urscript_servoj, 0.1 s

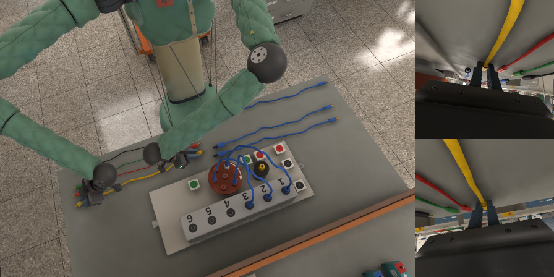R joints 92 68 -124 108 -133 92 -41, 657 -617 876, 4 -71 -71, 100 6 0, 11. L joints 92 -7 -123 86 -83 102 4, 632 -134 876, -3 71 -71, -100 -5 0, 13. Torso joints 754. Base. Camera 1082 -183 1952, -42 10 -90, 35 93 -6
servoj([1.6107, 1.1796, -2.1685, 1.8923, -2.3291, 1.6047, -0.7147]) # right
rq_move(229) # right
servoj([1.6000, -0.1197, -2.1443, 1.5067, -1.4481, 1.7758, 0.0711]) # left
rq_move(226) # left
set_torso([0.754])
set_base([0.000, 0.000, 0.0000])

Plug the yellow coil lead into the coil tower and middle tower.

servoj([1.6223, 1.1975, -2.1510, 1.9009, -2.2984, 1.5973, -0.7215]) # right
rq_move(254) # right
servoj([1.6132, -0.0968, -2.1260, 1.5392, -1.4504, 1.7535, 0.0780]) # left
rq_move(254) # left
